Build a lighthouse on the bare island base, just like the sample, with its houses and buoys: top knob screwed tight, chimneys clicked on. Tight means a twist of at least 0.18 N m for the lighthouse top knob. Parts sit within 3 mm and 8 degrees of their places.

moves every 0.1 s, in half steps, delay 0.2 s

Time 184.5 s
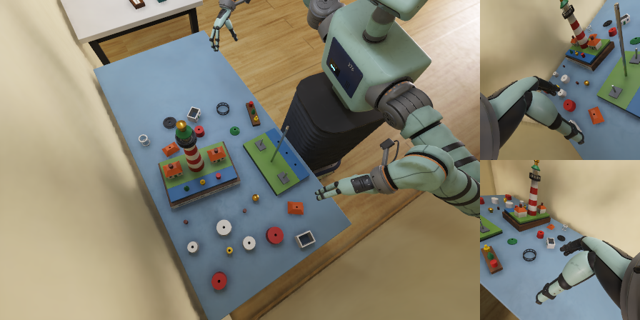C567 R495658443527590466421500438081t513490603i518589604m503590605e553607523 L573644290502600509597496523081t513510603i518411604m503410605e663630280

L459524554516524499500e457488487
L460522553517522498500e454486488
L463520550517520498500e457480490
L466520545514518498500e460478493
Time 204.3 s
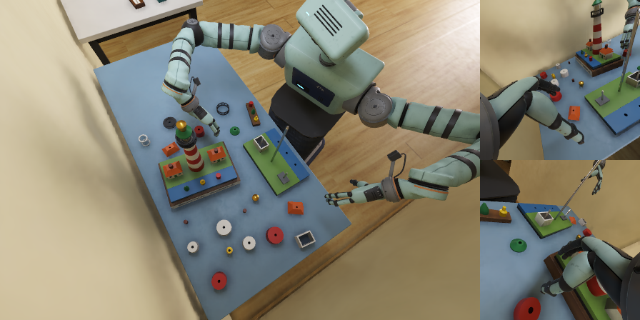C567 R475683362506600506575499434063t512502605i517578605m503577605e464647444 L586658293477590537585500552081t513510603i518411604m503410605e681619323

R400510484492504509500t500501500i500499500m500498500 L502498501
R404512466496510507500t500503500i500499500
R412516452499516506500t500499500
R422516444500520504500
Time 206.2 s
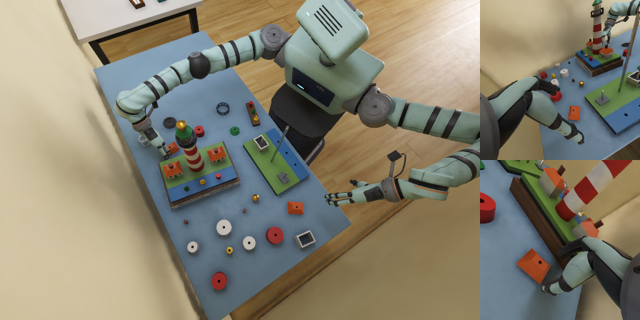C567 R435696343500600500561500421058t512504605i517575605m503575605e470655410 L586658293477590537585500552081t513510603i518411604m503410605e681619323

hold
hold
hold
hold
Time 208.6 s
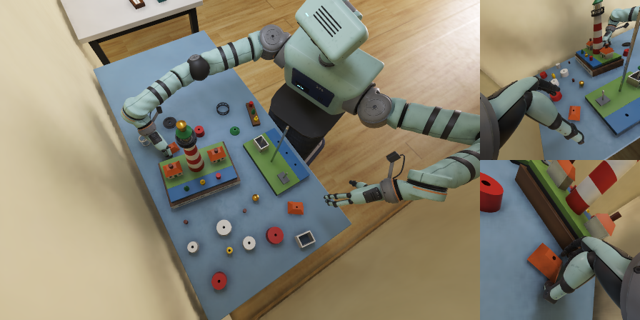C567 R436706344501600500561499421036t513506598i513573599m505536562e469661414 L585658293477590537585500552081t513510603i518411604m503410605e681619323

R503506502t501498501i500503500m500500502
Rt500502499i500498498m500500498
Rt499502500i500497499
R501502503t500503499m500500497
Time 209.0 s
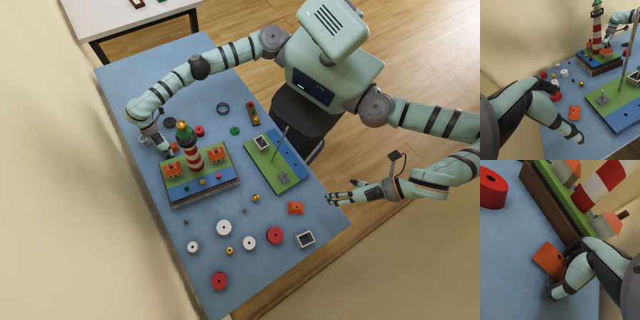C567 R437708345500600500561500421029t513511593i513567593m505536562e469662415 L586658293477590537585500552081t513510603i518411604m503410605e681619323

Rt500503499i500498499m500500497
Rt500505498i501496498
Rm500500497
Rt500506498i501494498
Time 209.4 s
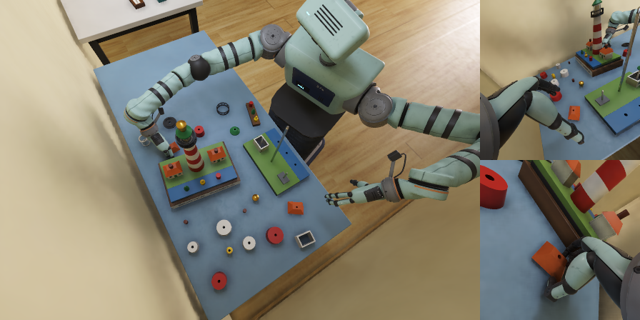C567 R437708344500600500561500421028t513511592i513566592m505536558e469662415 L586658293477590537585500552081t513510603i518411604m503410605e681619323

Rm500500497
hold
Rm500500498
R502494504
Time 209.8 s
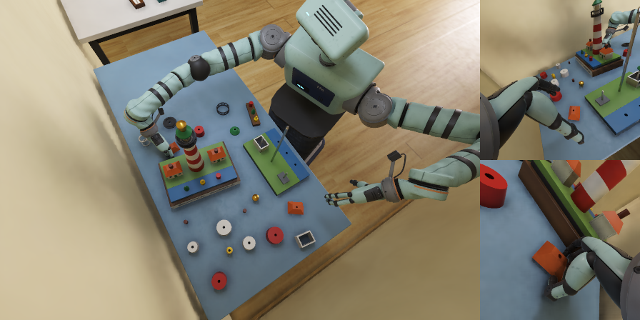C567 R437708344500600500561500421026t513513591i513566591m505536556e469662415 L586658293477590537585500552081t513510603i518411604m503410605e681619323

R502488504
R503482502i500495499m500501499
R503480502
R502474504
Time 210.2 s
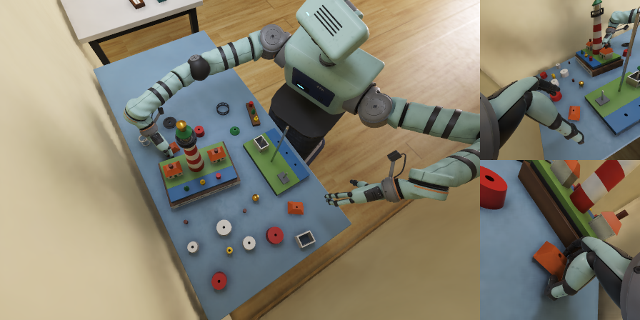C567 R437707344500600500561500421025t513514590i513565591m505536554e469662415 L586658293477590537585500552081t513510603i518411604m503410605e681619323

R504466505
R509456508500502500500t500503500m500500501
R512446514500504500500t500501500i500497499m500500502
R521440527500510500500m500500503
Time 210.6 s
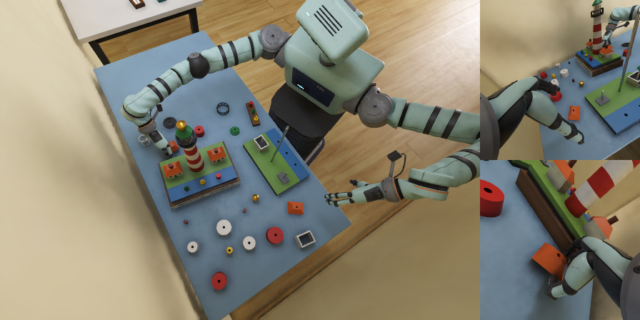C567 R437702345500600500561500421025t513514590i513565591m505537553e469660416 L586658293477590537585500552081t513510603i518411604m503410605e681619323

R534438541500516500500
R545440557498522499500t500503500e487470604
R553442567499526497500t500503499
R560444571499528497500i500497499m500500499
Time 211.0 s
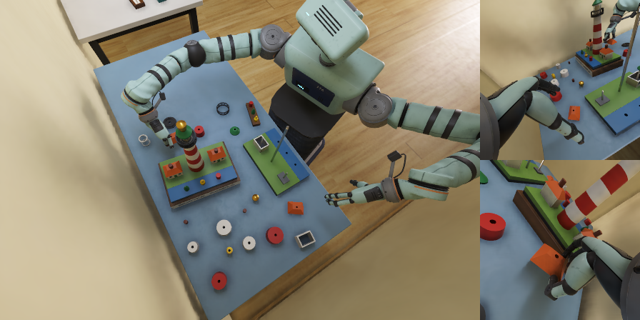C567 R442690350499600500555501416025t513513591i513565591m505537556e465655429 L586658293477590537585500552081t513510603i518411604m503410605e681619323

R560446571499528497500t500504499i500496499
R560446571499528497500
R558446570500528496500
R558444570500528496500
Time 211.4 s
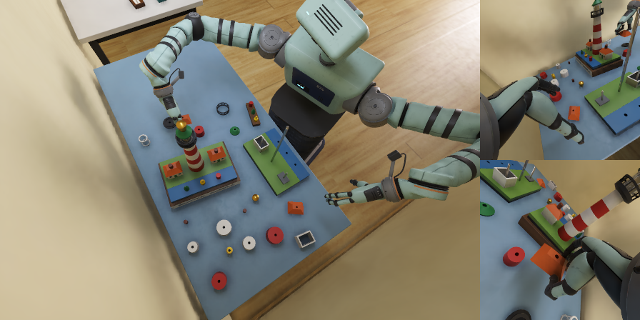C567 R453678365498600500536500407024t513514590i513564591m505537555e465646455 L586658294477590537585500552081t513510603i518411604m503410605e681619323

R560444571501528498500
R557448569501528498500
R552452561501526498500
R540460550501520498500
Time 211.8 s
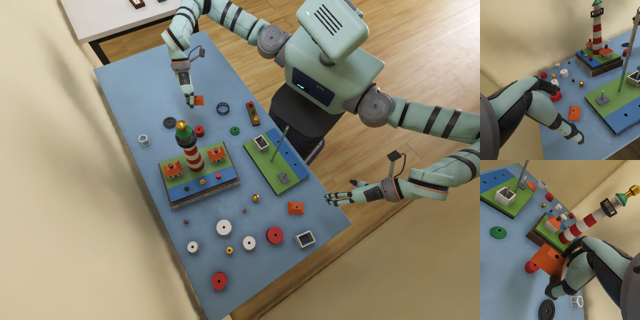C567 R466667381499600500515500401024t513514590i513564591m505537555e474632475 L586658293477590537585500552081t513510603i518411604m503410605e681619323

R528470535499514497500
R517482522499508497500
hold
R501496503t501504500
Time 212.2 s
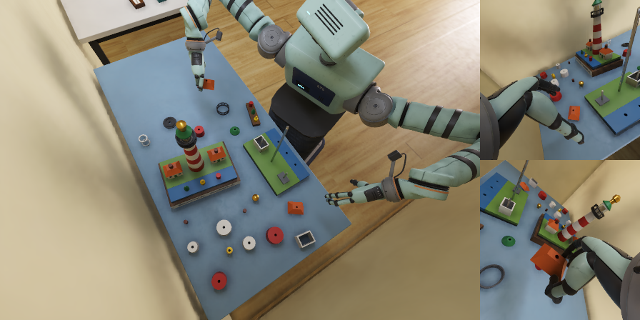C567 R475658392499600499499499400024t513514590i513564591m505537555e486623487 L586658293477590537585500552081t513510603i518411604m503410605e681619323

Rt501502500i500498500
Rm500500501
hold
Rm500500502
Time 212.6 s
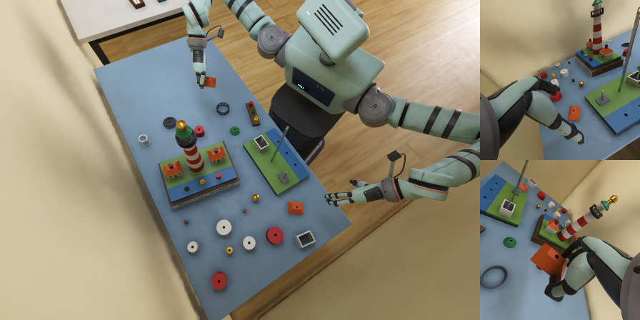C567 R475658393500600500498500400024t513514591i513564591m505537555e487622488 L585658293477590537585500552081t513510603i518411604m503410605e681619323

R500496500
hold
hold
hold
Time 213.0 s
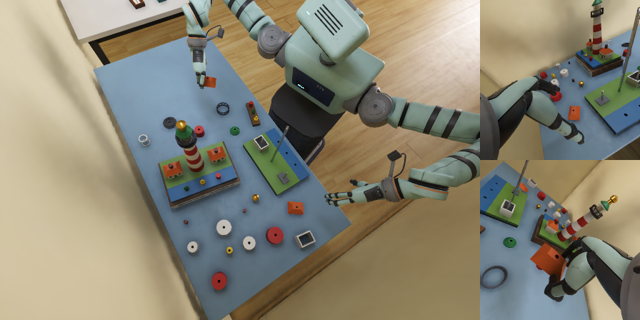C567 R475658392500600500498500400024t514514591i513564591m505537557e487622487 L586658293477590537585500552081t513510603i518411604m503410605e681619323

R501496503
R502488504 L503490502
R504478505e496486500 L502478504499500502500e502484497
R504468505499500502500e497470501 L504466505e503470495
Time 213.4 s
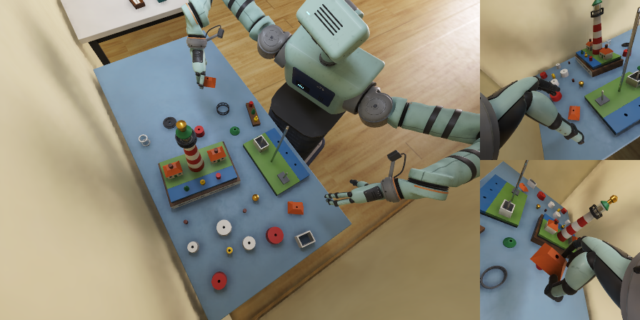C567 R475658392500600500498500400024t514514591i513564591m505537557e487622487 L586658293477590537585500552081t513510603i518411604m503410605e681619323

R504456505e496460500 L506456506e502464492
R504452505e490464497 L505452503e500466488
R501444503e489466496 L502444501e500466488
R500452500e489468496 L500452500e502470489
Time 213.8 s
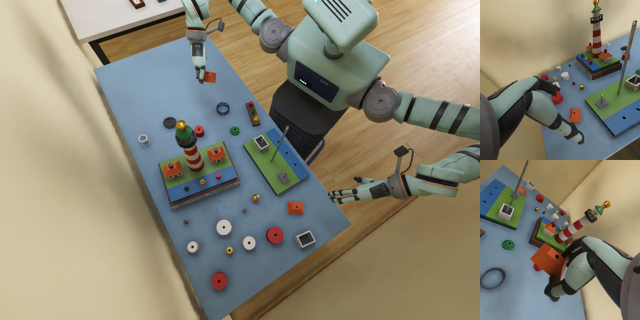C567 R476651393499600499498499400024t514514591i513564591m505537557e488616488 L586651294477590537585501552081t513510603i518411604m503410605e682613323

R500460500e490472497 L502460501497500501500e502474489
R501460503499500502500e492472498 L502458501e502474489
R502456501e492472498 L502456501e500474488
R502456501e491472495 L503458502e500476488
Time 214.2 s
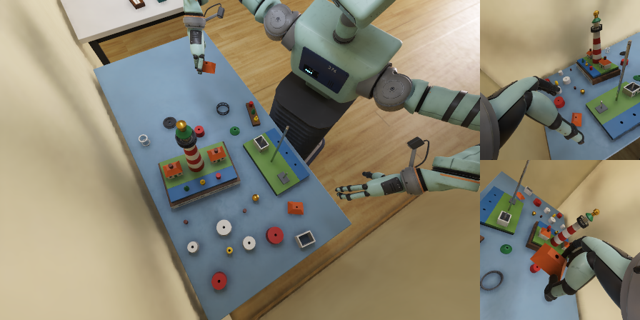C567 R476640393500600499498499400024t514514591i513564591m505537557e486609488 L586640294477590536585501552081t513510603i518411604m503410605e683606322

R502460501e493474496 L501460503e499478490
R501462503e493476496 L499462502e497480489
R501460503e493474496 L502460501e498478492
R502458501e494472494 L502458501e498476492
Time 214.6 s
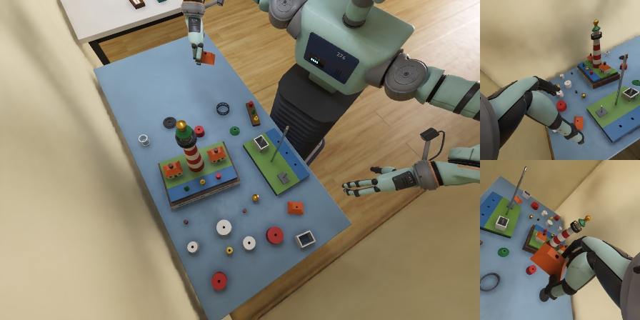C567 R476631393499600499498499400024t514514591i513564591m505537557e485602488 L586631294476590536586502552081t513510603i518411604m503410605e684600320

R502458501e495472492 L502458501e496476491
R501458503e497470493 L502458501500500500500e497474493
R499460502500500500500e497470493 L502460501e497476493
R500458500e497470493 L500456500e494476494
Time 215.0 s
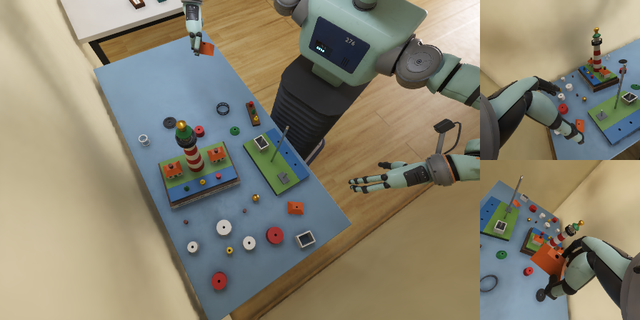C567 R476621393499600499498499400024t514514591i513564591m505537557e484593487 L586621294476590536585501552081t513510603i518411604m503410605e684592319

R502462501e497470493 L500462500e494476494
R502460501500500500500e497470493 L502462501501500498500e496476495
R500456500e498466492 L502458501e493472496
R500460500e498470492 L499460502e495474497
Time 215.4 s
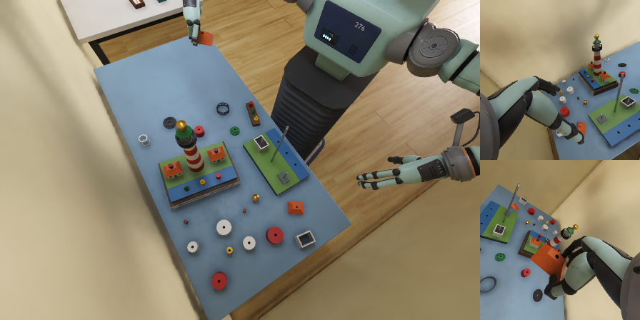C567 R476614393499600499498499400024t514514591i513564591m505537557e484588487 L586614294476590536585501552081t513510603i518411604m503410605e683588318

R500468500500500500500e499474495 L499468502e495478497
R500480500e499478497 L500478500e497484498
hold
hold
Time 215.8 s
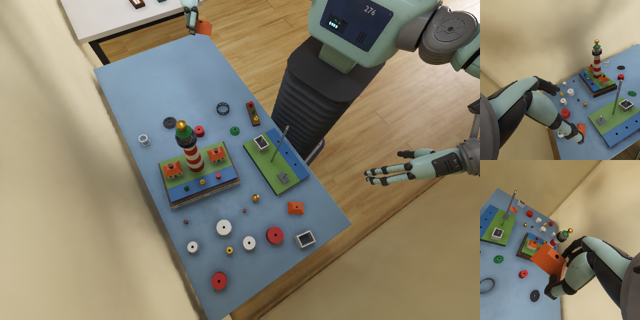C567 R475605392500600499498499400024t514514591i513564591m505537557e484580486 L586605294477590537586500552081t513510603i518411604m503410605e682581317

hold
R501492503500500500500
hold
E500501
